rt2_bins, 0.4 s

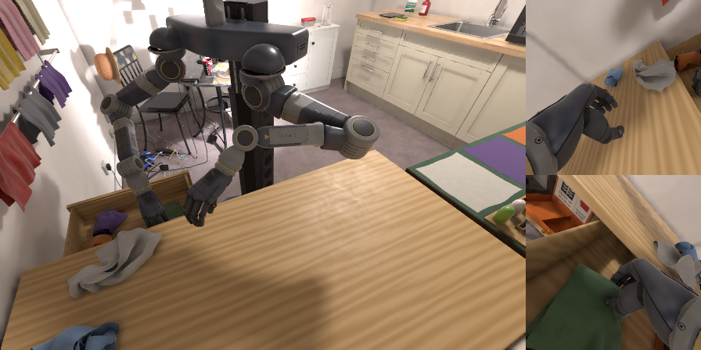R 419 -27 700, 2 7 -100, 30 95 8, 20, tips 15 29 124, 21 64 126, 4 65 125, -12 65 121, -28 67 109. L 410 229 923, 25 -4 -97, -95 15 -26, 39, tips 14 -20 124, 21 -74 126, 4 -74 125, -13 -75 122, -28 -77 110. Base. Camera 652 627 1449, -59 -45 -67, -58 81 -3

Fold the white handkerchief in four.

0 135 135 132 132 127 116 197 128 127 128 128 129 128 128 128 128 128 128 128 128 128 128 128 128 128 128 128 128 149 128 128 128 128 128 128 128 128 128 128 128 128 128 128 128 128 128 128
